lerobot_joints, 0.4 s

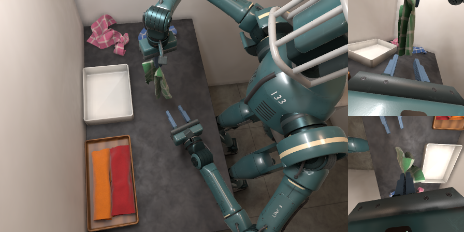R joints 104 43 -83 103 104 -104 -43, 435 -178 287, 0 -1 -100, 96 27 -1, 3. L joints 42 42 -76 118 -148 2 17, 388 -53 144, 32 -95 -6, -95 -32 0, 41. Torso joints 324. Camera 511 372 1063, -12 -40 -91, -99 15 6
{"right_j1.pos": 103.9, "right_j2.pos": 42.6, "right_j3.pos": -82.8, "right_j4.pos": 102.6, "right_j5.pos": 103.9, "right_j6.pos": -104.3, "right_j7.pos": -43.2, "right_grip.pos": 3, "left_j1.pos": 41.5, "left_j2.pos": 42.3, "left_j3.pos": -76.4, "left_j4.pos": 117.9, "left_j5.pos": -147.6, "left_j6.pos": 1.7, "left_j7.pos": 17.2, "left_grip.pos": 37, "t1.pos": 323.8}

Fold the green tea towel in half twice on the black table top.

{"right_j1.pos": 103.8, "right_j2.pos": 42.3, "right_j3.pos": -82.6, "right_j4.pos": 102.4, "right_j5.pos": 103.7, "right_j6.pos": -104.7, "right_j7.pos": -45.7, "right_grip.pos": 0, "left_j1.pos": 40.0, "left_j2.pos": 41.7, "left_j3.pos": -75.3, "left_j4.pos": 117.8, "left_j5.pos": -148.3, "left_j6.pos": 1.1, "left_j7.pos": 16.2, "left_grip.pos": 37, "t1.pos": 323.9}
